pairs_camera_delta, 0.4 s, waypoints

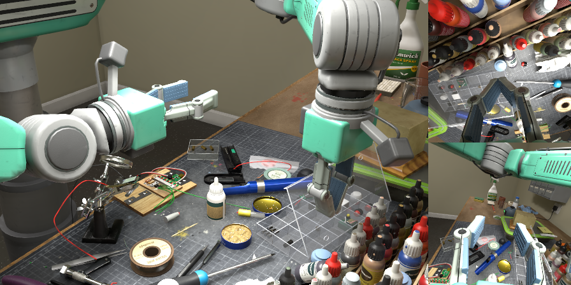R -27 -67 621, 69 -33 64, 73 31 -61, 48. L 145 80 562, 0 89 46, -76 30 -57, 0. Base. Camera 440, 0 -89 -46

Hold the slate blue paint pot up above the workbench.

R: position x=+0 y=+0 z=+0 | L: position x=+1 y=+58 z=+31 rotation rx=-0.3 ry=+0.1 rz=-0.1 | base forward=+0 left=+0 turn_left=+0.0
